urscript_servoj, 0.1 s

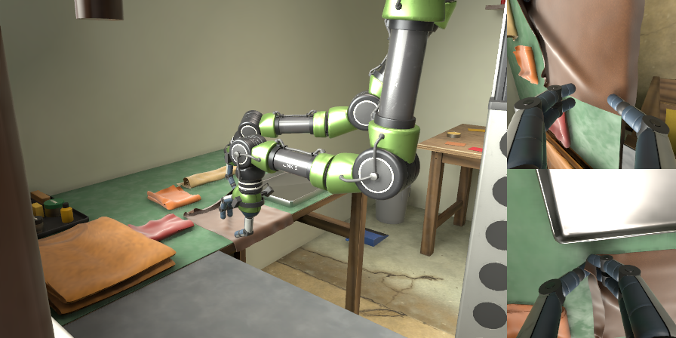R joints -13 21 65 -22 -52 -145, 645 -122 29, 0 0 -100, -97 24 0, 0, tips 0 -5 146, 12 3 147, -12 5 148. L joints -10 -3 96 0 -95 -14, 511 124 35, 56 -25 -79, -72 32 -61, 46, tips 0 32 145, 12 -31 147, -12 -31 146. Torso joints 668. Base. Camera -74 1053 534, 46 -83 -30, -87 -48 -1
servoj([-0.2280, 0.3654, 1.1411, -0.3780, -0.9023, -2.5279]) # right
rq_move(255) # right
set_thumb([0.000, -0.005, 0.146]) # right
set_index([0.012, 0.003, 0.147]) # right
set_middle([-0.012, 0.005, 0.148]) # right
servoj([-0.1757, -0.0571, 1.6841, -0.0071, -1.6610, -0.2431]) # left
rq_move(162) # left
set_thumb([0.000, 0.032, 0.145]) # left
set_index([0.012, -0.031, 0.147]) # left
set_middle([-0.012, -0.031, 0.146]) # left
set_torso([0.668])
set_base([0.000, 0.000, 0.0000])

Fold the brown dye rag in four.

servoj([-0.1965, 0.4723, 0.9835, -0.2969, -0.9458, -2.5816]) # right
set_thumb([0.000, 0.014, 0.135]) # right
set_index([0.012, -0.012, 0.139]) # right
set_middle([-0.012, -0.012, 0.139]) # right
servoj([-0.1756, -0.0575, 1.6817, -0.0065, -1.6578, -0.2442]) # left
rq_move(155) # left
set_thumb([0.000, 0.036, 0.146]) # left
set_base([0.000, 0.000, -0.0001])
